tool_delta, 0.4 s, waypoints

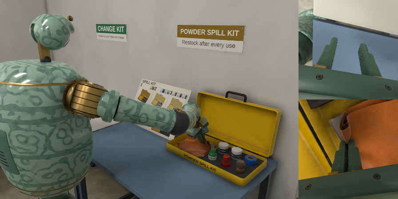R 266 599 1142, 38 88 28, -71 47 -52, 4. L -392 541 1325, -1 100 1, 74 1 68, 40. Base. Camera 653, 0 31 95, 100 2 0

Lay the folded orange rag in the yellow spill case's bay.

R498496529501500500521 L500500500500499499500 B500500501
